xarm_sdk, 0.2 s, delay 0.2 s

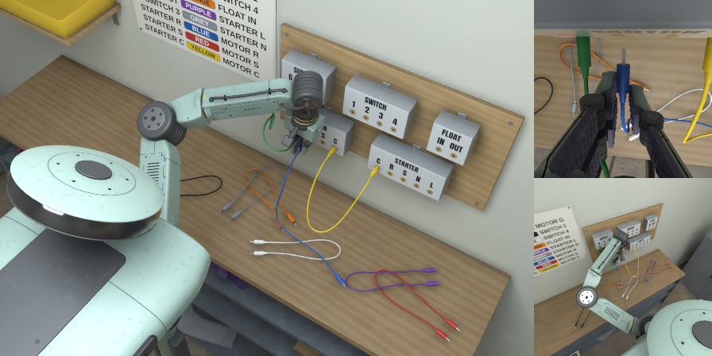R 717 -61 256, 16 14 -98, 1 -99 -14, 11. Base. Camera -202 -593 1410, 52 37 -77, 56 -83 -1
arm.set_servo_cartesian([716.9, -61.3, 256.5, -171.7, -9.2, -0.9])
arm.set_gripper_position(76)
base.move(0.0, 0.0, 0.0)

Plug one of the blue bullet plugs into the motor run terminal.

arm.set_servo_cartesian([727.4, -61.6, 256.9, -171.8, -9.9, -0.9])
arm.set_gripper_position(0)
base.move(0.3, -0.1, 0.0)
